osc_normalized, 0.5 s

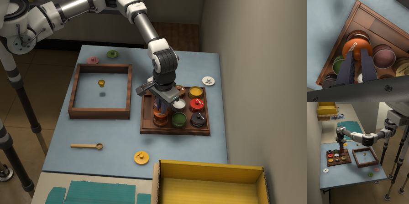R 707 -180 95, -1 0 -100, -59 81 1, 12. Base. Camera 573 -955 1026, 9 65 -75, 99 -11 2

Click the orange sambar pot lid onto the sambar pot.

[0.011, 0.020, -0.059, 0.000, 0.000, 0.000, 0.88, 0.000, 0.000, 0.000]
